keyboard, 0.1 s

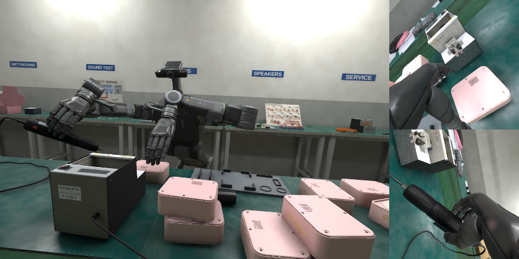R -434 138 604, -43 83 -37, 45 -16 -88, 40, tips 15 21 125, 21 75 126, 4 75 126, -13 74 122, -28 70 109. L -122 215 637, -1 100 0, 20 1 98, 96, tips 15 22 118, 21 -115 119, 4 -116 120, -13 -116 117, -29 -113 96. Base. Camera 303, 1 17 98, 100 -5 0

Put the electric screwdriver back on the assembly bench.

R> a4 f14 i2 e2 l3 x15 L> a3 f1 w2 q1
